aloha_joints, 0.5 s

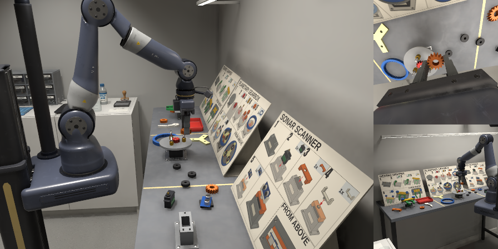R joints 6 21 99 0 60 6, 435 -38 138, -1 0 -100, -20 -98 1, 40. Torso joints 513. Base. Camera 71 -1026 529, 33 88 -33, 94 -35 -1
[0.099, 0.373, 1.730, -0.005, 1.049, 0.100, 0.37, 0.513, 0.000, 0.000, 0.000]

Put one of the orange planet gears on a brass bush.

[-0.054, 0.430, 1.711, 0.006, 1.009, 0.239, 0.29, 0.513, 0.000, 0.000, 0.000]
